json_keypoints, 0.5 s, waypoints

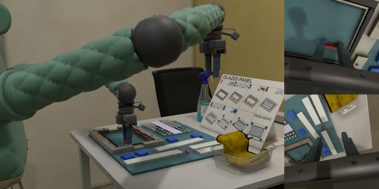R 844 -190 334, 0 0 -100, -3 -100 0, 46. L 590 88 30, 0 0 -100, 13 -99 0, 29. Camera 233 -1225 476, 31 94 -18, 95 -32 -3
{"right": {"points": [843.8, -190.3, 454.1, 845.3, -157.5, 334.0, 843.3, -223.4, 334.1]}, "left": {"points": [590.5, 87.5, 149.7, 593.3, 63.4, 29.6, 586.8, 112.1, 29.7]}}

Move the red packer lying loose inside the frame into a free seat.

{"right": {"points": [844.0, -190.3, 453.9, 845.5, -157.4, 333.8, 843.5, -223.4, 333.9]}, "left": {"points": [571.4, 118.7, 199.3, 574.1, 97.6, 79.3, 568.0, 140.4, 79.4]}}
